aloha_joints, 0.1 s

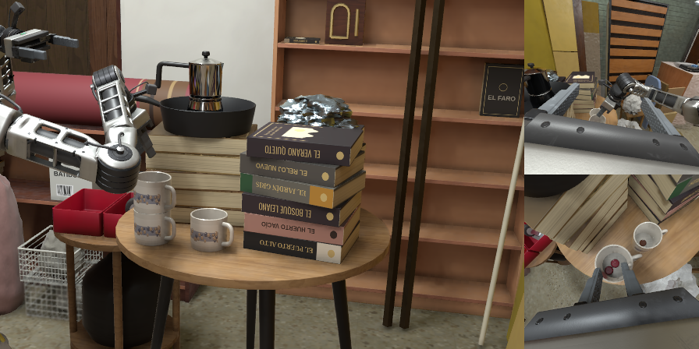R joints 62 48 -45 125 -120 103 52, 455 -196 244, 49 6 -87, 11 -99 0, 34. L joints 63 25 -24 141 -114 70 21, 327 -10 482, 41 -91 -7, -90 -39 -17, 110. Torso joints 388. Camera -440 -1627 652, 65 72 -27, 75 -66 3
[1.103, 0.439, -0.419, 2.465, -1.993, 1.220, 0.365, 1.00, 1.078, 0.835, -0.782, 2.173, -2.089, 1.797, 0.913, 0.31, 0.388]

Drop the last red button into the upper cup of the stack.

[1.097, 0.440, -0.420, 2.467, -1.996, 1.217, 0.362, 1.00, 1.201, 0.918, -0.835, 2.259, -1.951, 1.802, 1.003, 0.68, 0.389]
